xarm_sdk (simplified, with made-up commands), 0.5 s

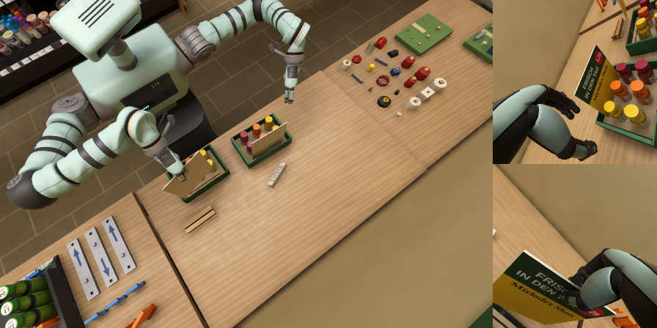R 441 -46 306, 0 0 -100, 100 0 0, 0, tips 12 31 104, 18 40 105, 3 44 105. L 380 421 242, 0 0 -100, -81 58 0, 45, tips 12 -10 104, 17 -68 106, 4 -68 105. Base. Camera 740 31 956, -30 14 -95, 58 81 -6
right.set_servo_cartesian([441.4, -46.0, 306.4, 179.8, -0.1, 89.8])
right.set_gripper_position(0)
right.move_thumb(11.9, 30.5, 104.3)
right.move_index(18.5, 39.6, 104.6)
right.move_middle(3.4, 44.2, 104.7)
left.set_servo_cartesian([380.3, 421.4, 241.9, 180.0, -0.2, -125.7])
left.set_gripper_position(477)
left.move_thumb(12.4, -10.4, 104.4)
left.move_index(17.5, -68.3, 105.6)
left.move_middle(3.5, -68.2, 105.3)
base.move(0.0, 0.0, 0.0)

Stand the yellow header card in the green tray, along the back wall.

right.set_servo_cartesian([419.7, -29.4, 305.7, 180.2, -0.2, 89.8])
right.set_gripper_position(3)
right.move_thumb(14.7, 44.7, 99.3)
right.move_index(17.0, 32.9, 101.7)
right.move_middle(3.6, 41.0, 103.2)
left.set_servo_cartesian([380.4, 420.8, 242.1, 180.0, -0.2, -125.7])
left.set_gripper_position(479)
left.move_thumb(12.2, -10.5, 104.4)
left.move_index(17.5, -68.5, 105.7)
left.move_middle(3.6, -68.6, 105.2)
base.move(-0.2, -0.1, 0.0)
